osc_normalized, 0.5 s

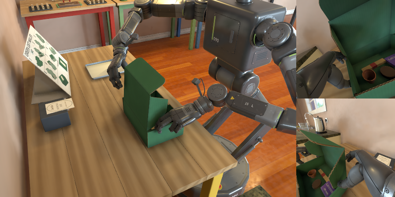R 511 -81 941, -15 64 -76, 86 46 22, 73, tips 13 2 125, 24 91 125, 6 91 125, -9 40 66, -22 39 60. L 438 171 858, 33 -25 -91, -94 -5 -33, 69, tips 12 -9 124, 25 -96 124, 6 -90 125, -10 -41 62, -22 -40 56. Base. Camera 783 714 1463, -35 -73 -59, -90 43 -1

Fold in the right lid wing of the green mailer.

[-0.005, 0.070, 0.131, 0.155, 0.135, -0.119, 0.70, 0.004, 0.247, -0.038, -0.011, -0.135, -0.009, 0.000, -0.134, -0.021, 0.000, 0.003, -0.029, 0.007, 0.000, -0.024, -0.002, 0.002, 0.001, 0.000, 0.000, 0.000, -0.46, 0.000, 0.000, 0.000, 0.000, 0.000, 0.000, 0.000, 0.000, 0.000, 0.000, 0.000, 0.014, -0.001, 0.007, 0.007, 0.000, 0.000, 0.000]
